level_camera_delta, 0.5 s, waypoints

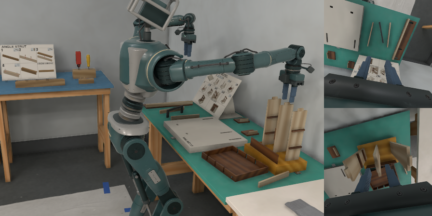R 585 435 1477, 0 100 0, 35 0 -94, 37. L 167 350 2066, 0 100 0, -35 0 94, 36. Base. Camera 744, 1 32 95, 100 -3 0

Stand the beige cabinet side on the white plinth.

R499573502499500500500 L500500500500500500500 B500500500
